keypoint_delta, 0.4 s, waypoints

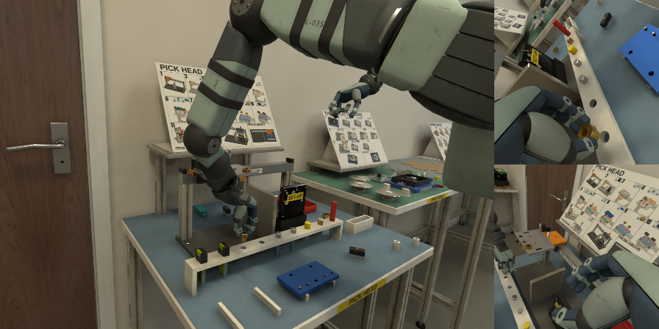R 282 10 830, -24 82 -52, -91 0 41, 29, tips 12 18 105, 20 60 105, 5 61 105, -8 34 55. L 8 295 621, 0 100 1, -62 0 -79, 14, tips 12 -26 104, 20 -52 106, 5 -52 105, -9 -34 51. Base. Camera 401, 1 21 98, 100 -5 0

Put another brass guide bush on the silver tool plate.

R501500500503500497495499501t500500499m500500500r500500500 L491416502516499506487499491t501487496i498509497m500506498r500499498 B500500500
